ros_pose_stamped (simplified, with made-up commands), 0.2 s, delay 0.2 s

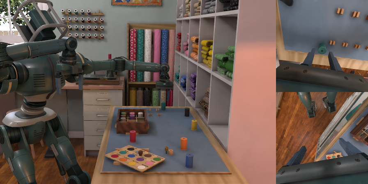R 350 -39 267, 0 0 -100, 0 100 0, 110. L 338 718 83, 0 0 -100, -79 -62 0, 44. Base. Camera 1464 -849 560, -64 74 -22, 75 66 1
right_pose: {position: {x: 0.3504, y: -0.0388, z: 0.2671}, orientation: {x: 0.000, y: 1.000, z: 0.001, w: 0.000}}
right_gripper: {position: 0.1100}
left_pose: {position: {x: 0.3379, y: 0.7179, z: 0.0835}, orientation: {x: 0.900, y: -0.437, z: 0.000, w: 0.001}}
left_gripper: {position: 0.0438}
base: {forward: 0.0000, left: 0.0000, turn_left: 0.000}

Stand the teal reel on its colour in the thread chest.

right_pose: {position: {x: 0.3506, y: -0.0389, z: 0.2671}, orientation: {x: 0.000, y: 1.000, z: 0.001, w: 0.000}}
left_pose: {position: {x: 0.3374, y: 0.7171, z: 0.0611}, orientation: {x: 0.900, y: -0.437, z: 0.000, w: 0.001}}
base: {forward: 0.0002, left: -0.0001, turn_left: 0.000}
